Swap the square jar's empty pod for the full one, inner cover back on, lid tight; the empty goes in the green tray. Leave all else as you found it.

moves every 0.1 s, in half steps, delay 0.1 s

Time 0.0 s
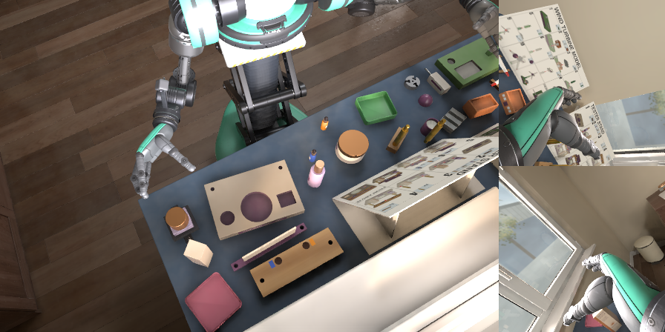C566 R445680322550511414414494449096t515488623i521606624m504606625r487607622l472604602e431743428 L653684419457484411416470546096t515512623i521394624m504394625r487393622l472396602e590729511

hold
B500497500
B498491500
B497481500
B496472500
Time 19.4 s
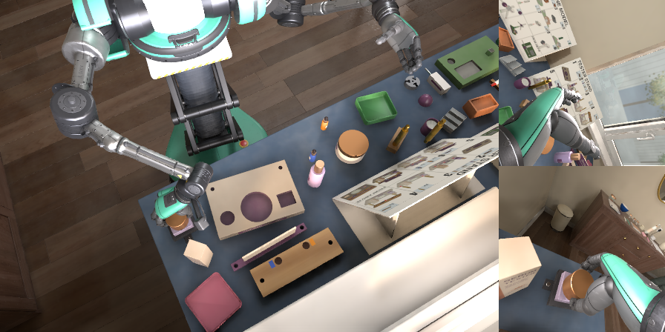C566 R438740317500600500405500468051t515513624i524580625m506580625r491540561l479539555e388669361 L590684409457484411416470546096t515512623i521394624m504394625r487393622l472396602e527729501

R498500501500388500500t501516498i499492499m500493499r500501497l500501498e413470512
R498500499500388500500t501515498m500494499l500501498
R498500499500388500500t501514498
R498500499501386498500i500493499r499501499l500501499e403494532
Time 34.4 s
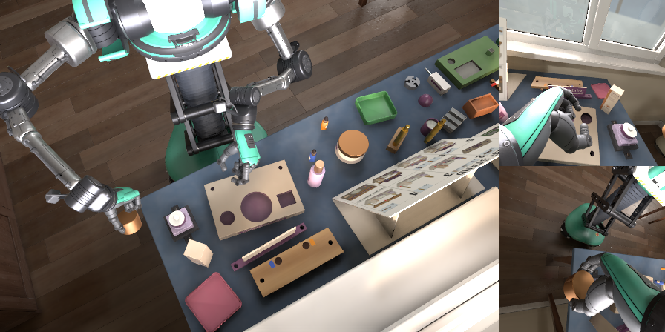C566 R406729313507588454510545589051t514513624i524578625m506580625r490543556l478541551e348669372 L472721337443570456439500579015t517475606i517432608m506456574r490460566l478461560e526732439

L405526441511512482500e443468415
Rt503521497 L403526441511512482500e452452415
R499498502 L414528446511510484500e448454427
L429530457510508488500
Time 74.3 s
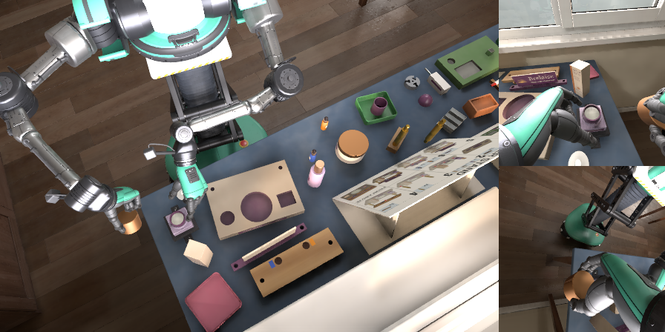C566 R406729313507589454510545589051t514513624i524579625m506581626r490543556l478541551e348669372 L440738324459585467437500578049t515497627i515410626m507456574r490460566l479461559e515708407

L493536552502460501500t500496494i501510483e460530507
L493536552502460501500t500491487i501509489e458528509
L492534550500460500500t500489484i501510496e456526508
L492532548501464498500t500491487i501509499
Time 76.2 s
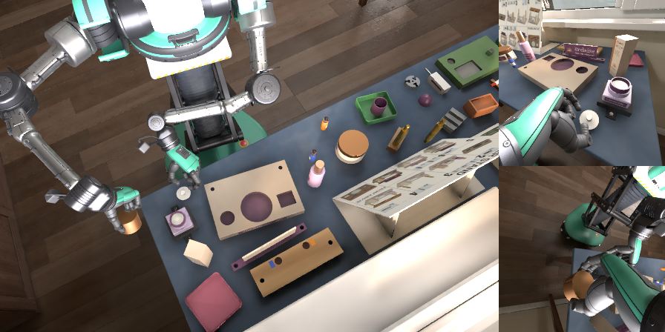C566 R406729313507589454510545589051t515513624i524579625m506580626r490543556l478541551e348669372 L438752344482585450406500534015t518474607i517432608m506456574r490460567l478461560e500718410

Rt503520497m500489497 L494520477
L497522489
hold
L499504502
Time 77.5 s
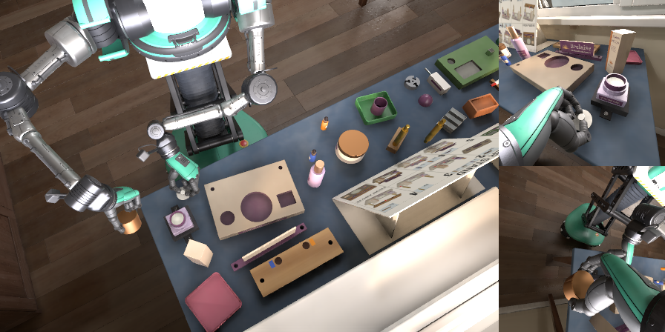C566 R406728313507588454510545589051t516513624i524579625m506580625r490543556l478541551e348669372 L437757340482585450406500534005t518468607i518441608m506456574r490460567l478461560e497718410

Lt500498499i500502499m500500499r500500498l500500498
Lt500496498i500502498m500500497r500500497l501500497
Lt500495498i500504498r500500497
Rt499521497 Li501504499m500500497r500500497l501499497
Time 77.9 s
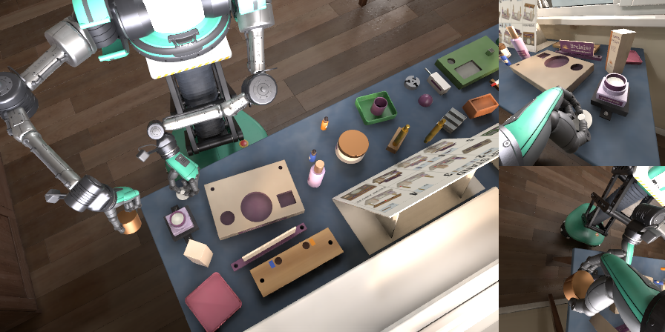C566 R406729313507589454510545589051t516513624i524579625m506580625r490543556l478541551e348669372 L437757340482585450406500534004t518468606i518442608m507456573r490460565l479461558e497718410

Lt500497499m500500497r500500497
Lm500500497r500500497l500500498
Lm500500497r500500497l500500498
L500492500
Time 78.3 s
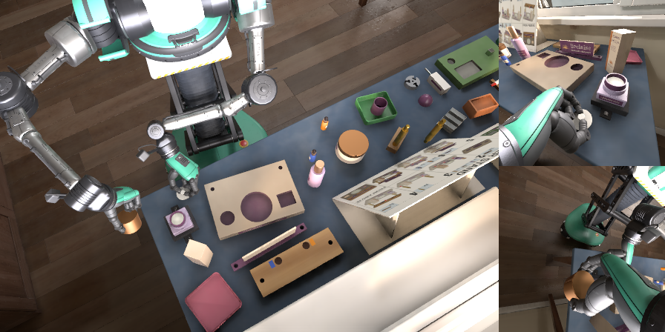C566 R406728313507588454510545589051t514513624i524579625m506580625r490543556l478541551e348669372 L437757340482585450406500534003t518467606i519442608m507456569r490460561l479460555e497718410

L501480498i500504498m500500497r500499498l500499498e505488491
Rt502520497 L501462488500508500500t500498499e517468478
L502448480500518500500t500499499i500503498m500499499r500498499e528456475
L503438470500526500500m500500501r500499501l500500501e533458478
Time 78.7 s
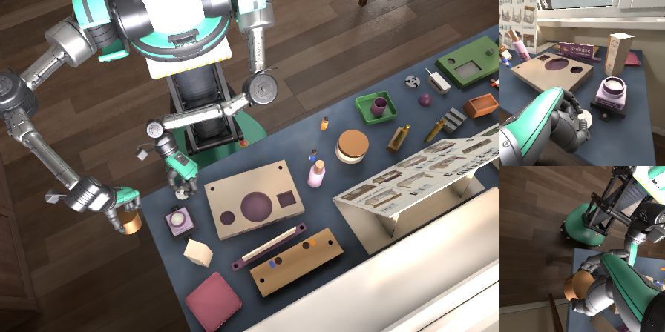C566 R406729313507589454510545589051t514513624i524579625m506580625r490543556l478541551e348669372 L437753339481585451407500536003t518467606i518441608m507456565r490459559l479459553e499715408

L500434463500532500500m500500502e534462483
L501446459500534500500e535468487
L502460457500536500500
L501478459500536500500
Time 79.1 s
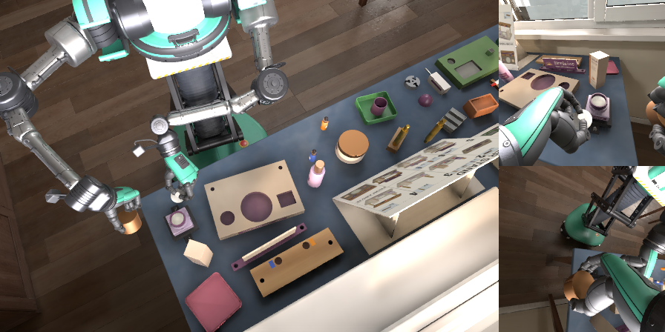C566 R406729313507589454510545589051t514513624i524579625m506580625r490543556l478541551e348669372 L437740332471585456416500555003t518467606i518441608m507456567r490459560l478459554e506707404

L501488459500534500500
L501492459498534499500m500500501
L501488459498534501500t500498499i501504498
L503488461499532502500m500500499
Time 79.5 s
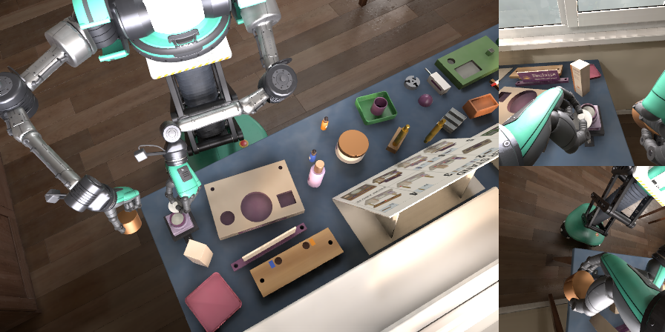C566 R406728313507588454510545589051t514513624i524579625m506580625r490543556l478541551e348669372 L436737323461585465433500574003t518467606i518441608m507456567r490458560l478459554e511704403

L503494468500528500500t500497499i501505498r500500499l500500499e515482498
L500510479500518500500m500499498r499499498
L500522492m500499498
L500520500499502502500t500498499i500504498
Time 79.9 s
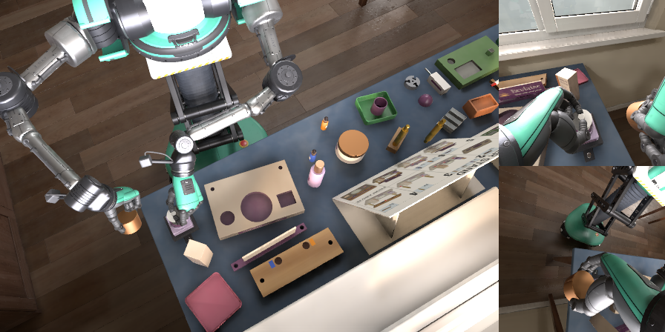C566 R406728313507588454510545589051t514513624i524579625m506580625r490543556l478541551e348669372 L436736316455585473449500586003t518467606i518442608m507456566r490458559l478459553e514701403

L500508500t500499499i500503499m500501500
Lm500501502r500501501l501500501
Lr500501502
Rt502521497 Lm500500502
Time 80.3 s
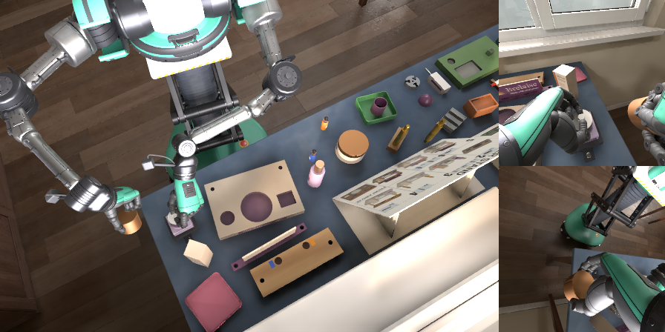C566 R406729313507589454510545589051t514513624i524579625m506580625r490543556l478541551e348669372 L436739316454585474450500586003t518467606i518441608m507456566r490458558l478459553e514702404

L502504501
L502506501
L502508501
L500508500
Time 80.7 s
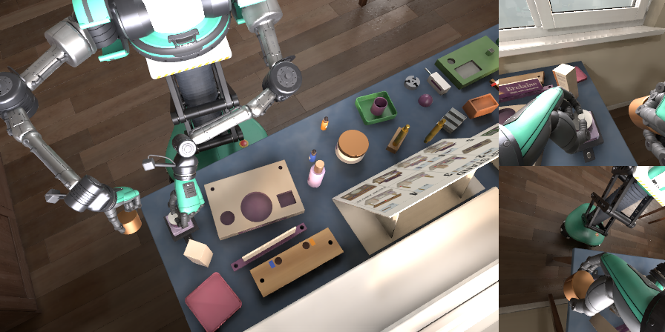C566 R406729313507589454510545589051t515513624i524579625m506580625r490543556l478541551e348669372 L436740316454585474450500586003t518467606i518441608m507456567r490459560l479459554e514703404

L500508500
L500506500
L499506502
L499508502
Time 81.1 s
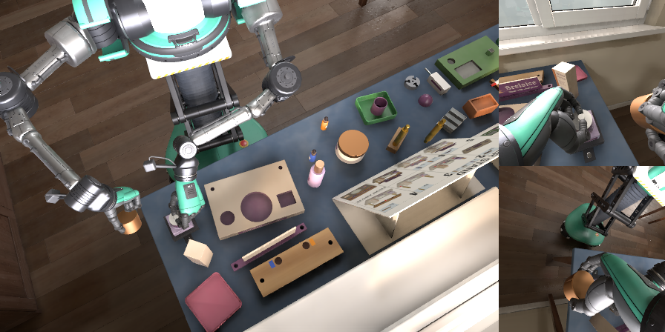C566 R406729313507589454510545589051t515513624i524579625m506580625r490543556l478541551e348669372 L436741316454585473450500586003t518467606i518441608m507456567r490459560l479459554e513703404

L500508500
L500506500
L500498500
hold
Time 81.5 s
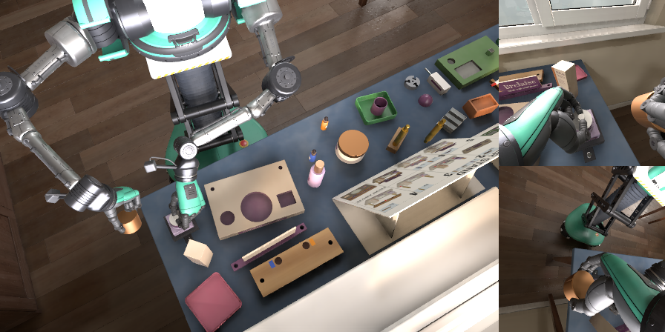C566 R406728313507588454510545589051t515513624i524579625m506580625r490543556l478541551e348669372 L436743316454585473450500586003t518467606i518441608m507456567r490459560l479459554e513704404

hold
hold
L499500502
hold
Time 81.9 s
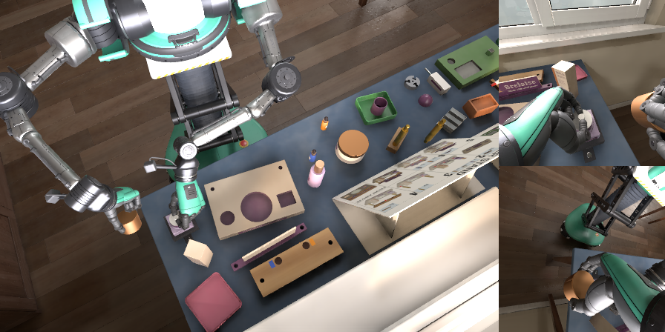C566 R406729313507589454510545589051t515513624i524579625m506580625r490543556l478541551e348669372 L436742316454585473450500586003t518467606i518441608m507456567r490459560l479459554e513704404

Lt500499500i500502499
Lt500499500i500501500
Lt500501500i500499500
Lt500502500i500498500
Lt500503501i500497500
Lt500503501
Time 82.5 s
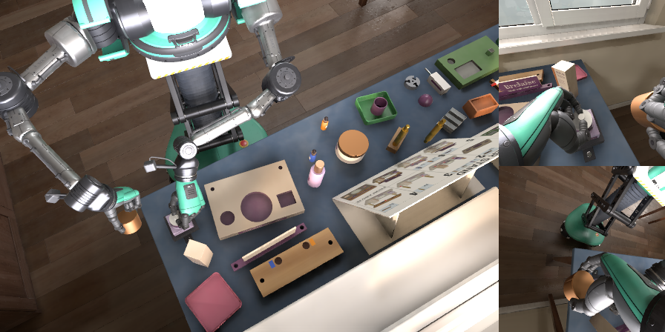C566 R406729313507589454510545589051t515513624i524579625m506580625r490543556l478541551e348669372 L436743316454585473450500586005t518468607i518440608m507456568r490459560l479459554e513704404

Lt499507499i498491499m500500502r500500502l500500501
Lt499508499i499491499m500500504r500501503
Lt499508499i499494499m500500505r500501505l500500503
Lt500502500i500499500m500500504r500501503l500500502
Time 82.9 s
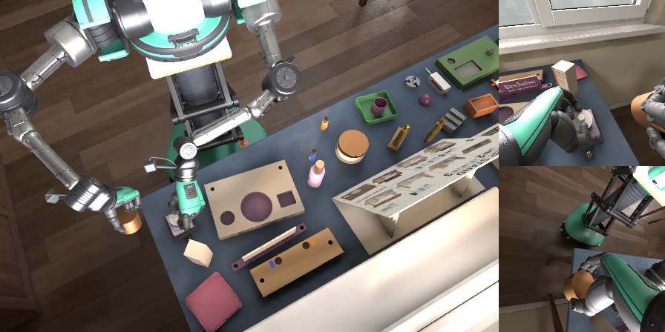C566 R406729313507589454510545589051t515513624i524579625m506580625r490543556l478541551e348669372 L436743316454585474450500586016t517475606i517432608m507456569r490459561l478459555e513704404

L502492501m500500503r500500503l501502504
L507478504t500497500i500502500m499500500r500500501l501501502
L514468508t500497499m500500497r500499498l501500500
L521472512t500499500i500501500m500500501r500500501l500500501
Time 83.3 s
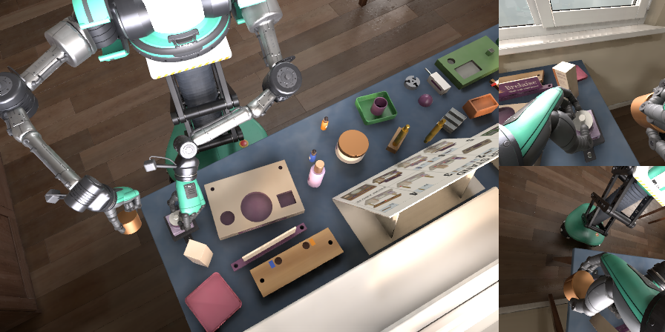C566 R406729313507589454510545589051t515513624i524579625m506580625r490543556l478541551e348669372 L437742316454585473450500586018t517477606i517431607m507456574r490460565l478461558e514703404

L521480514t500499500i500501500m500500502r500500501
Li500499501
Li500499500
L500500500
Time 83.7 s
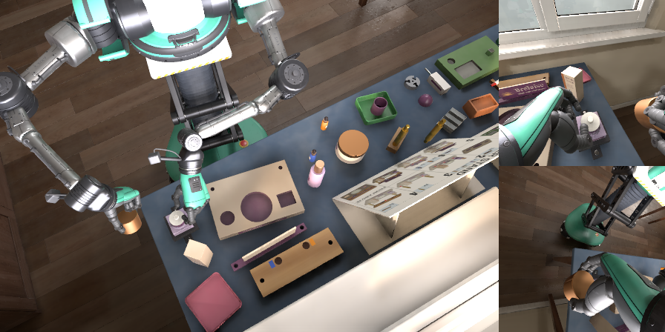C566 R406728313507589454510545589051t515513624i524579625m506580625r490543556l478541551e348669372 L441736319454585473450500586015t517475606i517433608m506456574r490460566l478461559e518702405

hold
R506498502502500501500 L504500507
R522496502510500501500 L509500527
R543494504518500503500 L515500550e534504518
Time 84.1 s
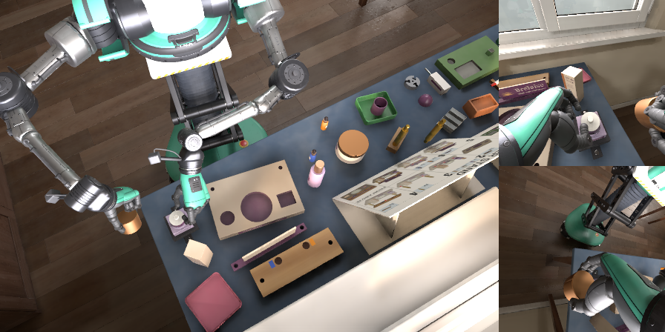C566 R406728313507589454510545589051t515513624i524579625m506580625r490543556l478541551e348669372 L441737319454585474450500586016t517475606i517432607m506456574r490460566l478461559e519703406

R563492504527500506500 L521500573e548506528
R576490505534500506500 L526500589500502500500e556508537
R580490504536500506500 L528500598e559510542
R579492506534500506500 L527500600e554510545
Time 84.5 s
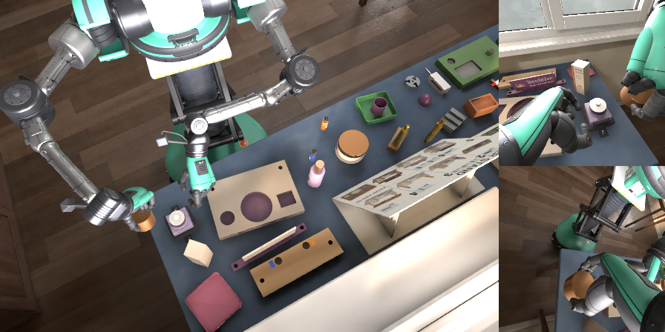C566 R418727314504596472509527596051t515513624i524579625m506580625r490543556l478541551e364669365 L445736333454585473450500586016t517475606i517432607m506456574r490460566l478461559e528704412

R577492506532500505500 L525500595e548508543
R565500504528500504500 L522500581501502498500e539504538
R543524504518500503500 L516502561e529502529
R520540502508500502500 L510500538
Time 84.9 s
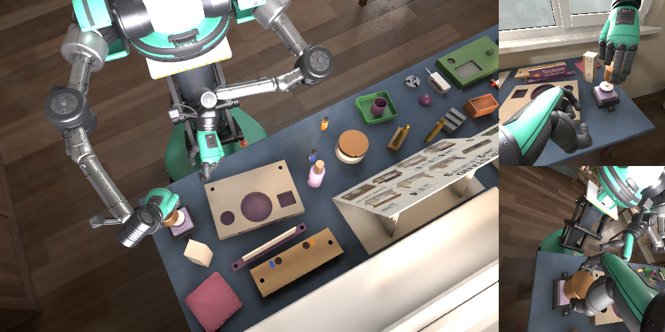C566 R434727316501600496508504600051t515513624i524579625m506580625r490543556l478541551e390672361 L450736352454585473450501587016t517475606i517432607m506456574r490460566l478461559e538706421

R504542499
R500538500500500500500 L499500504
R498530499
R500524500
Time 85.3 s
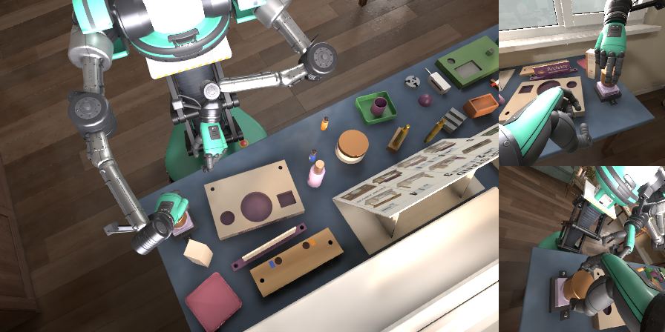C566 R436735317500600500508500600051t515513624i524579625m506580625r490543556l478541551e398677362 L451737357454585474451500587016t517475606i517432607m506456574r490460566l478461559e541706423

R501518498
R500512500 L499500502
hold
R500502500
